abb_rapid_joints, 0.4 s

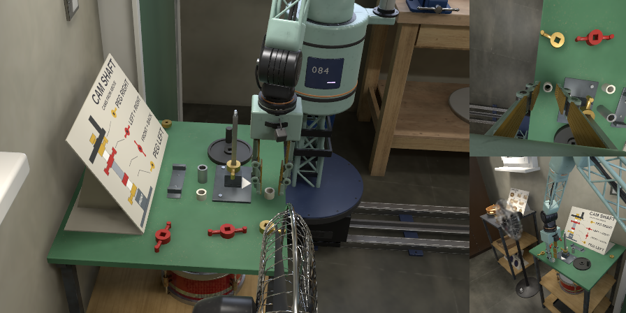R joints 15 49 104 0 28 -14, 777 -198 42, -1 0 -100, -1 -100 0, 44. Torso joints 153. Camera 1955 -280 979, -81 -1 -59, -3 100 3
MoveAbsJ [14.8,48.6,103.8,-0.1,27.8,-14.1], vmax, fine, tool0;
g_MoveTo 44.1;
Set_torso [152.8];

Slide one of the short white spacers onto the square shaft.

MoveAbsJ [14.8,49.6,104.0,-0.1,26.5,-14.1], vmax, fine, tool0;
